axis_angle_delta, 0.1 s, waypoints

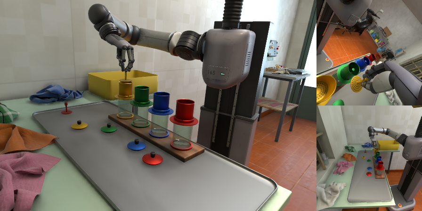R 384 -229 224, 0 8 -100, -4 100 8, 4, tips 13 32 104, 21 48 105, 6 49 105, -8 35 48. Base. Camera 910 288 327, -78 -55 -30, -59 81 6

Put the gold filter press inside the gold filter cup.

position: -3.6 -3.3 0.1; rotation: 0.08 0.03 -1.00 10.0; gripper: 0.0; thumb: 0.1 0.9 -0.3; index: -0.1 -0.5 -0.2; middle: 0.0 -0.4 -0.2; ring: 0.0 0.0 0.0
base: 0.0 0.0 0.0
